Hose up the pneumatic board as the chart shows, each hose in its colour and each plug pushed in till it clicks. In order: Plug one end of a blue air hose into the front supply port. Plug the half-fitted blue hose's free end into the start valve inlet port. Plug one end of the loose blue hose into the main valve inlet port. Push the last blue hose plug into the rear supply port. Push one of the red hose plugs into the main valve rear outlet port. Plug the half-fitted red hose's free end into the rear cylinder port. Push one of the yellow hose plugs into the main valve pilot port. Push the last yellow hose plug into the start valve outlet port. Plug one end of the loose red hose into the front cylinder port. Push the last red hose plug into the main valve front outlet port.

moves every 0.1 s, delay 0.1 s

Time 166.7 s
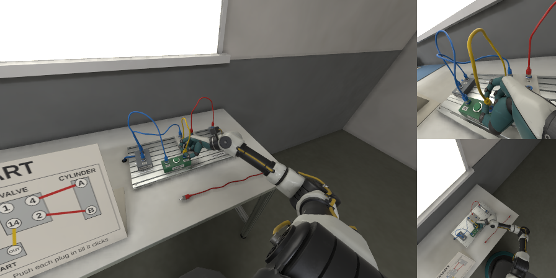C540 R481626369430560460447495585000t519538604i521552604m506546562r490544556l478542551e581601307 E459536

R499505498t500515491i502488494
R499504497t499514492i502489494m500499502
R500504497t500515491i503487493
R500504498t501519488i504484489
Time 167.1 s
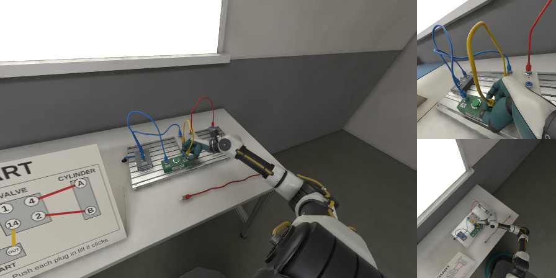C540 R481628369430559460447495585000t520540605i520550605m506546561r490544556l478542551e581603306 E459536

R500504498t501521485i504481486
R499504498t502523483i505480484
R499503498t502524482
R499502498i505479483
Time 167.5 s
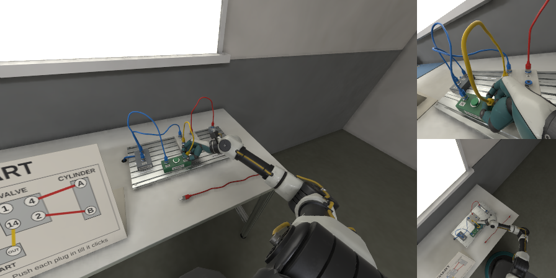C540 R482630369430559460447495585000t520541605i520550606m506546561r490544556l478542551e580603305 E459536

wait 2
Rt502524481i505479482
hold
R499501498t501522484i504482485m500500502r500499500
R499499499t499510494i502493494m500499505r500498503l500499501
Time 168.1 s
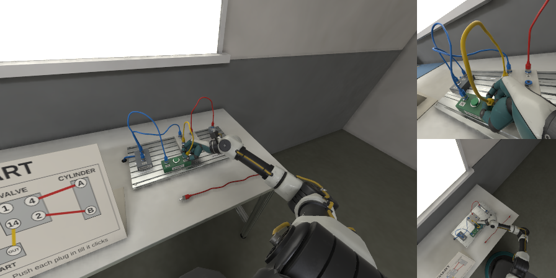C540 R482630369430559460447495585000t520541606i520550607m506545561r490544556l478542551e580603305 E459536

R500497499500500500500t498495499i499508500m500498510r500497507l500499504
Rt497488501i498515501m500499508r500498508l501498505
Rt497488501i498514501m500499508r500499506
Rt498490501i499510499m500500506r500500504
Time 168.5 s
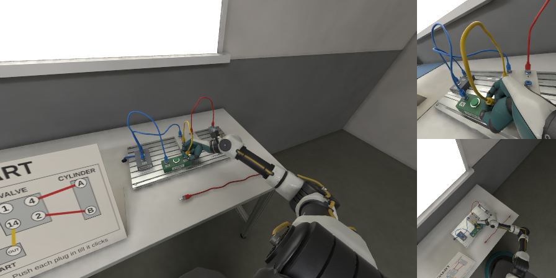C540 R482629369430560460447495585000t519536606i518557608m506544566r490540562l478540555e581602305 E459536

Rt499497500i499505499m500500506l500500502
R498499498m500501506
R498495498501500498500m500501507l500500502
R499487499502500494500m499501506
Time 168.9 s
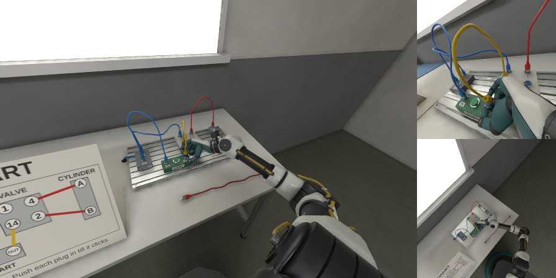C540 R482629369430559460447495585013t517528607i517568607m506543573r490540566l478540557e581603305 E459536

R499481500502500490500i500498500l501500501
R499479501502500489500i500497500m499500500l501500501
R499483500502500491500t501501500m500500497
R500490500
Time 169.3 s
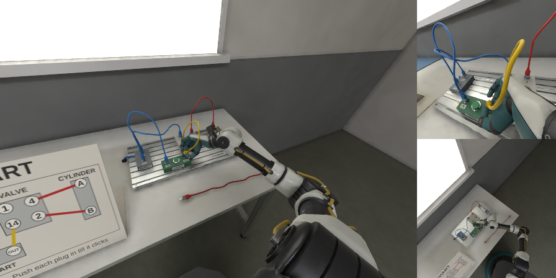C540 R482624369437568462447499585012t517528606i517568608m506544578r490540566l479539559e580601307 E459536

R500495499i500498500m501500498
Rm500500499
Rm500500499
hold
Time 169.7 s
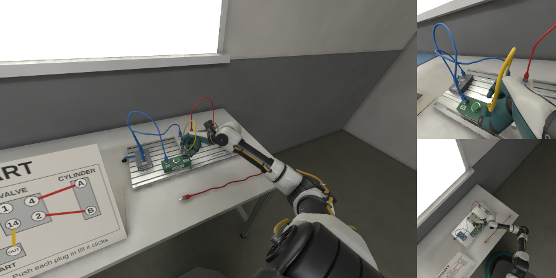C540 R482622370440571462447500585010t518529607i517566608m506544575r490540566l479539559e580601308 E459536

hold
hold
hold
R499499498
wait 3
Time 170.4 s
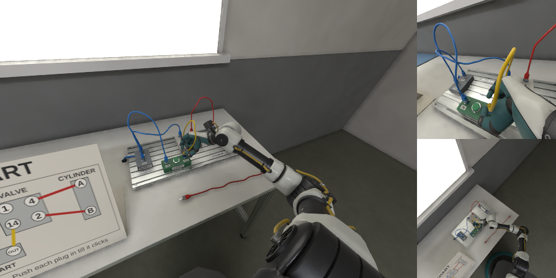C540 R482622369440571462447500585010t518529606i517565608m506544574r490540566l479539559e579601308 E459536

R501499498502497502500t500496500i500503500
R503500498504494504500t499495500i499504500
R503501498507491506500
R502501499508489507500
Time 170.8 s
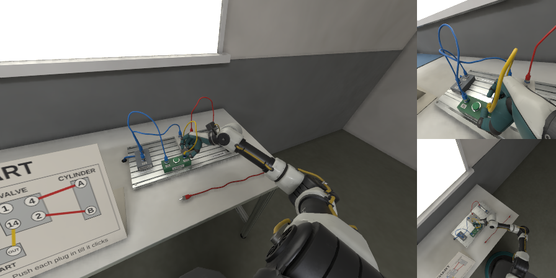C540 R483622369440570462442495582015t517525606i517568608m506544574r490540566l479539559e581599309 E459536

R501501499509487508500i500501500
R501501499510487509500
R501501499510487509500
R500501500509487508500i500499500
